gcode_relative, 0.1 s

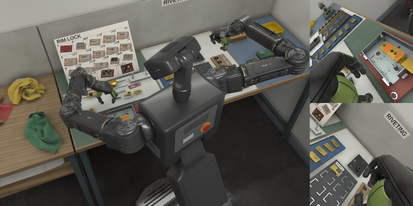R 299 -488 1098, 0 1 -100, 100 -1 0, 22, tips 16 21 107, 16 73 108, 6 43 74, -10 40 66, -22 39 60. L 506 75 890, -5 -1 -100, 46 89 -3, 41, tips 15 -19 124, 23 -75 125, 6 -75 125, -10 -41 66, -22 -39 60. Base. Camera -542 517 2169, 53 -38 -76, -60 -80 -2

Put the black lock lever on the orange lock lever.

T1 G91 G1 X0.0 Y0.0 Z0.0 A0.0 B0.0 C0.0 S22.7
T2 G91 G1 X9.7 Y1.7 Z0.3 A0.1 B-0.2 C7.3 S42.1
T2 M100 (ring) 0.0 0.0 1.2
